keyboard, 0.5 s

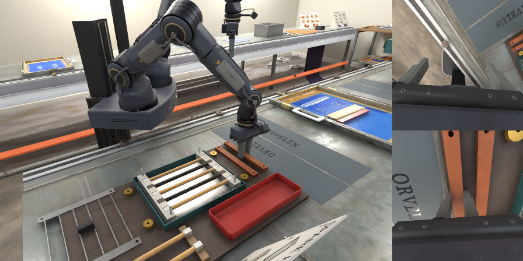R 163 514 753, 0 100 1, -83 0 -55, 21. L 150 213 1111, 0 100 0, -13 0 -99, 110. Base. Camera 544, -1 48 88, 100 3 0

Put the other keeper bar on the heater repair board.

R> f6 z17
